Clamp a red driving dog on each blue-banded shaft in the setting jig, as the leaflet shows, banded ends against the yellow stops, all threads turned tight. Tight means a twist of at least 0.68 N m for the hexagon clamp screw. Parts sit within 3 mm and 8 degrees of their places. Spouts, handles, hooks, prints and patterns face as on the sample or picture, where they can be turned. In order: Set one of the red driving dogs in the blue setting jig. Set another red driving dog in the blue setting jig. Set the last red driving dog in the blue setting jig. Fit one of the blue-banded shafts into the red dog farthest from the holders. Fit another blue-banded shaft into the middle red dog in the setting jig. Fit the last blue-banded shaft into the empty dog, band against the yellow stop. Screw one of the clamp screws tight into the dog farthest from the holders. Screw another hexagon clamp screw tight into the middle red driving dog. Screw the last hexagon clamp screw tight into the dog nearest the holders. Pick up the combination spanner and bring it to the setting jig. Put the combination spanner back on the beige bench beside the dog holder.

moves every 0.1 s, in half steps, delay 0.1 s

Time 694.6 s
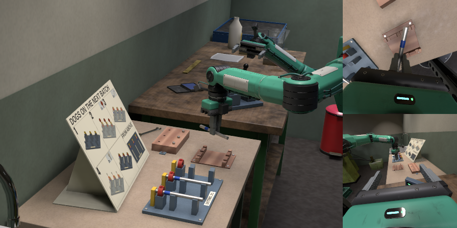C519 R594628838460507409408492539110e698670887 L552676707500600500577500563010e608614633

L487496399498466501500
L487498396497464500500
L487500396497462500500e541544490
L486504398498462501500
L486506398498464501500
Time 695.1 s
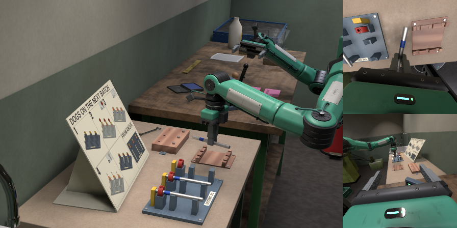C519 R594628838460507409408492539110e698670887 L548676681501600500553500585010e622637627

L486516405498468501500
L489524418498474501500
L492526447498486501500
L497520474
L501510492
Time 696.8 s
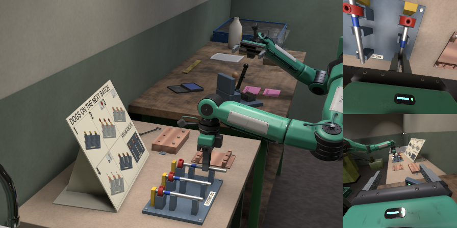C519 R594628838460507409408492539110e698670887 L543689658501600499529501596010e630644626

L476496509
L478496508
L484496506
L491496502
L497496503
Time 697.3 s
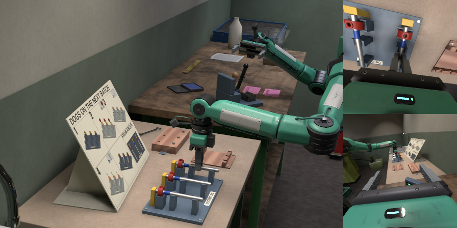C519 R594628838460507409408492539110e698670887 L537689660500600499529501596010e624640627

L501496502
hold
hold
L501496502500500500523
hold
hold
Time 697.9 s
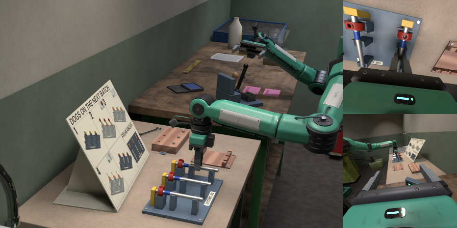C519 R594628838460507409408492539110e698670887 L536689660501600499529501596021e623639628

hold
L504492499
L504482499
L503466500
L501448502
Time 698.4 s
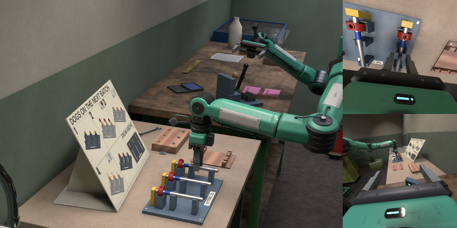C519 R594628838460507409408492539110e698670887 L536688660501600499529501596033e623639628

L503446503
L504458502
L503474500500476500500
L503484500500432500500
L503490500500398500500
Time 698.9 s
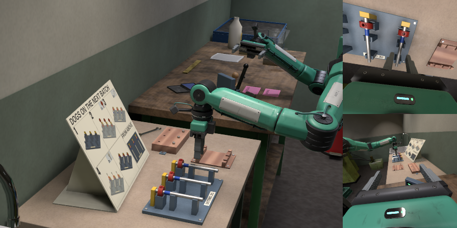C519 R594628838460507409408492539110e698670887 L536677660501600499523501597033e622637628

L503494500501388502500
L503494500498386501500
L504494499498386501500e495502504
L502492506500410500500e493482498
L500490516500452500500e491470495
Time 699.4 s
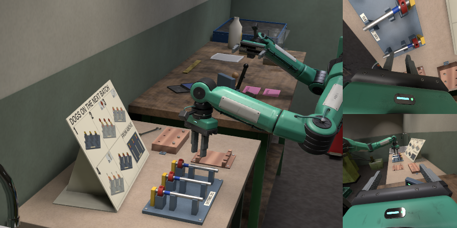C519 R594628838460507409408492539110e698670887 L536676660500600499431501573033e622640629

L494490534500480500495e479462499
L486490556500482500500
L478492577500476500500
L476494593500470500500
L475494598501466502500
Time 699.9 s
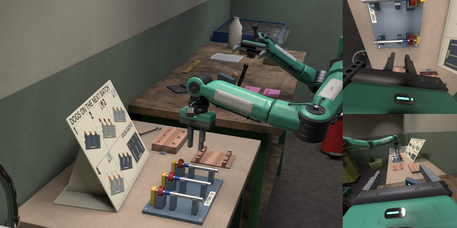C519 R594628838460507409408492539110e698670887 L533675672501600499412501548028e615630630

L475494598501466502500e427334547
L475496598501466502500e424334571
L475498601500464500500e425374585
L473502603501464502500e429412593
L473506603503466500500e432438597
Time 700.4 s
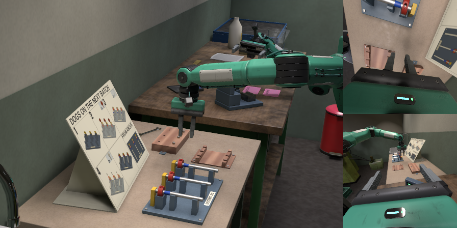C519 R594628838460507409408492539110e698670887 L526674697501600498402501518028e597593644

L473512600503466500500e437456599
L475522598501466502500e439474599
L480536586501470502500
L485550567501476502500e455496587
L492550540501482502500e466496572
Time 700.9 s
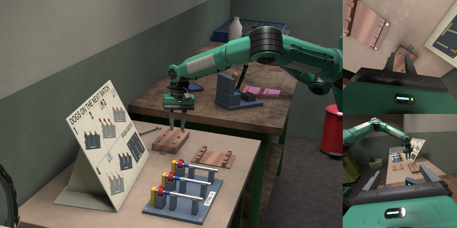C519 R594628838460507409408492539110e698670887 L519680722501600499401500487028e582583668

L498536520e478498549
L502520506e487500529
L503506500e493504514
hold
hold
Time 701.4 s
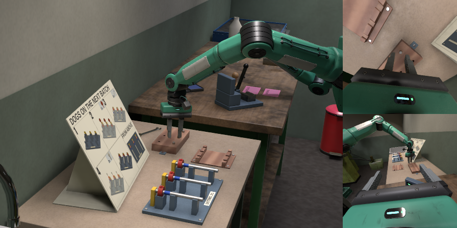C519 R594628838460507409408492539110e698670887 L517688728500600499402500479028e578581679

hold
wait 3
L503506497500498500500
L502516496
L501526494500498500500
L502528496e490510519
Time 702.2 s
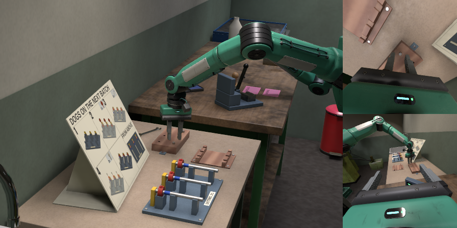C519 R594628838460507409408492539110e698670887 L517691727500600499402500478028e577582679

L503518497500498500500e492502519
L503504500e496496517
Le497496513
hold
hold
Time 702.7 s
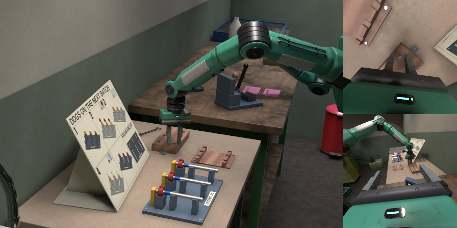C519 R594628838460507409408492539110e698670887 L517695727500600499403500477028e576583682

L503498500501500502471
hold
hold
L503496500
L503494500
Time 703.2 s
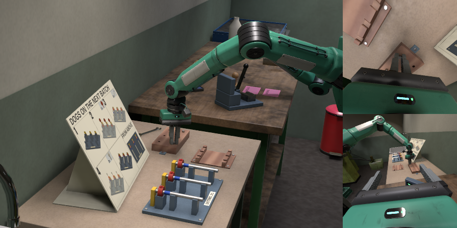C519 R594628838460507409408492539110e698670887 L517695727500600500403500477008e576582682

L503484500
L502470499
L502444496500494500500
L501422486499486498500
L501414460499474498500
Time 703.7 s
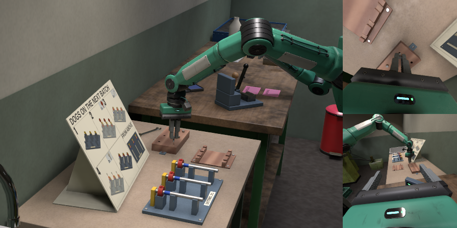C519 R594628838460507409408492539110e698670887 L517687726500600500403500475008e578579680

L499422433500468500500
L496442410500464500500e534488444
L494462399497464500500e529502445
L493478394497464500500
L495486393500464500500
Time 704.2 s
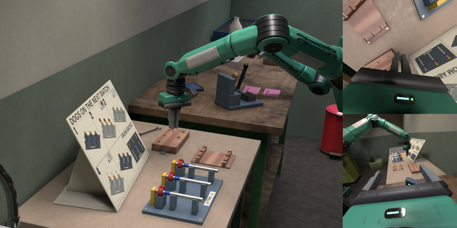C519 R594628838460507409408492539110e698670887 L515671705500600500415500447008e587573666

L495492390500464500500
L495496390498464501500
L493498391497464500500
L493498391497464500500
L495496390498464501500
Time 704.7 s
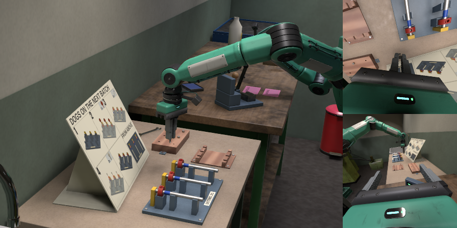C519 R594628838460507409408492539110e698670887 L512671676501600500438500422008e594577653

L495496390498464501500e514526473
L496496392500464500500e508530478
L496498392500464500500e503528485
L493496391498464501500e498526491
L495498390497464500500e492532496
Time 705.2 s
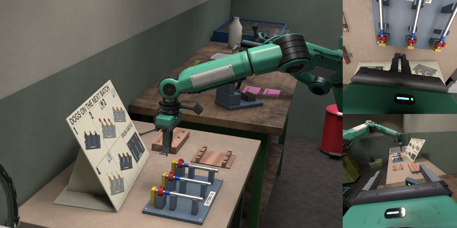C519 R594628838460507409408492539110e698670887 L510671647500600500467500406008e598584646

L496500392497464500500
L496504394500464500500
L498508406498470501500
L498514419498476501500
L500518443498484501500e463534531
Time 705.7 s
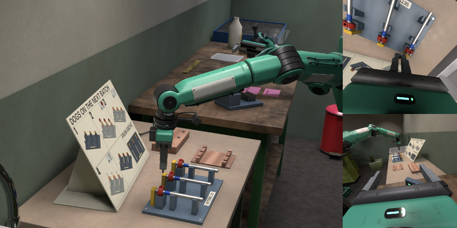C519 R594628838460507409408492539110e698670887 L507672620501600500497500400008e595593646

L502518467
L503510487
hold
L506498501
hold
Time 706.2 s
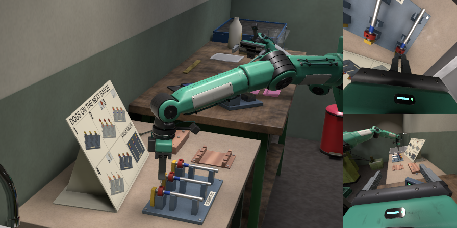C519 R594628838460507409408492539110e698670887 L507676613500600499502499400008e590598650

hold
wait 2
L505496503
L507496505
hold
L505494503
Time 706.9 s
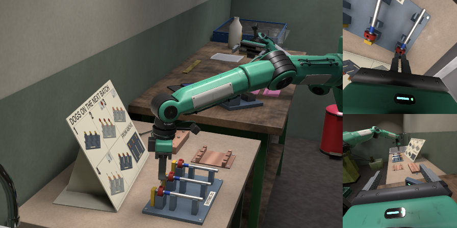C519 R594628838460507409408492539110e698670887 L507676614500600499502499400008e590598650

hold
hold
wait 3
L507504499
L507510496
L507514496
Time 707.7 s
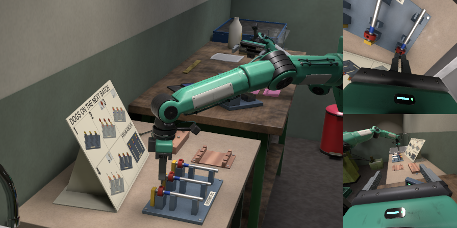C519 R594628838460507409408492539110e698670887 L507677613500600499502499400008e590598650

L506512501
L506510501
L506508501501508502500
L504504502501544502500
L504498502500584500500
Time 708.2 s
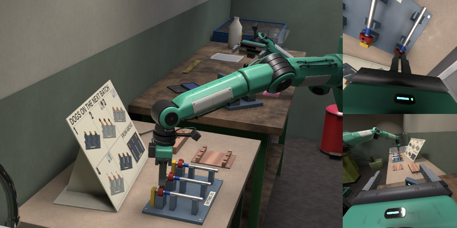C519 R594628838460507409408492539110e698670887 L507681613500600500496500400008e589601651

L505498503500604500500
L505498503500608500500
L505498503498610501500
L505498503498610501500
L505498503500610500500
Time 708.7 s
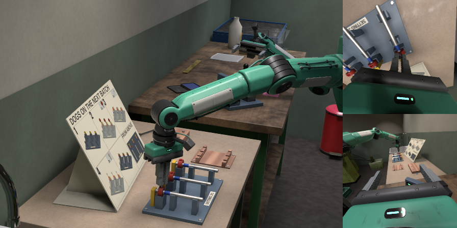C519 R594628838460507409408492539110e698670887 L507681613500600499416499445008e590601650

L506498501502608499500
L506498501500608500500
L505498503500610500500
L505498503500610500500e503510497
L505498503500610500500
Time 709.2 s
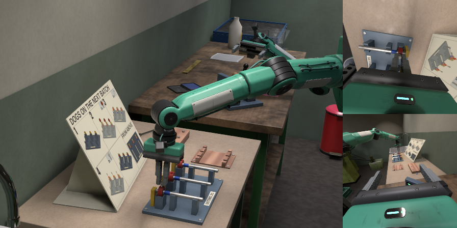C519 R594628838460507409408492539110e698670887 L507681613500600499409501541008e590602649

L505498503501608502500
L505498503501608502500
L507498502500610500500
L505498503500610500500
L504498502500608500500
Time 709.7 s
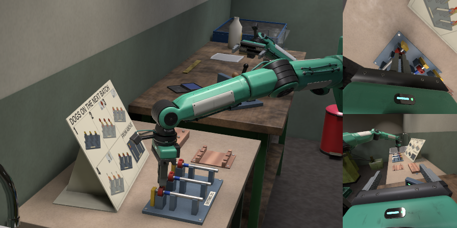C519 R594628838460507409408492539110e698670887 L507681613500600499485501599008e592604648

L504498502500608500500
L505498503500610500500e491498508
L507498502500610500500
L505498503500610500500
L506498501500610500500
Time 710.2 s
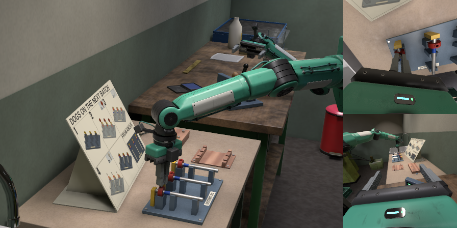C519 R594628838460507409408492539110e698670887 L507681613500600499575501566008e591603648

L506498501500608500500
L506498501500608500500
L506498501500608500500
L504498502500610500500
L505498503500610500500
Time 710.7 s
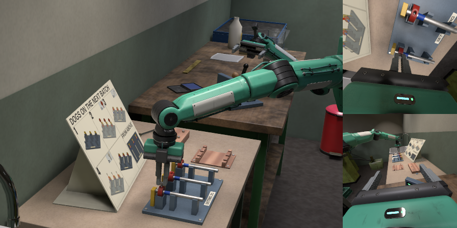C519 R594628838460507409408492539110e698670887 L507681613500600499596500473008e592604648

L505498503500602500500
L504498502500568500500
L506498501500528500513
L506498501500500500500
L504496502500480500500
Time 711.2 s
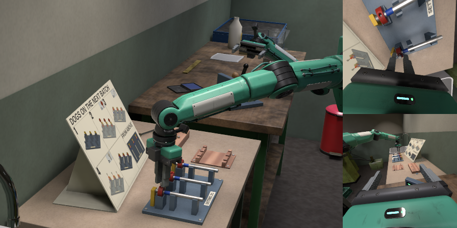C519 R594628838460507409408492539110e698670887 L507681613500600500564500423021e591605648

L505494503500444500500
L505496503500410500500
L505496503500394500500
L504496502500392500500
L506496501500392500500
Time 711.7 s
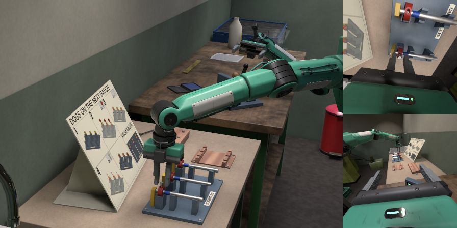C519 R594628838460507409408492539110e698670887 L507681613500600500598500480021e591604648

L506496501500392500500
L506496501500392500500
L505496503500390500500
L505496503500390500500
L504494502500392500500
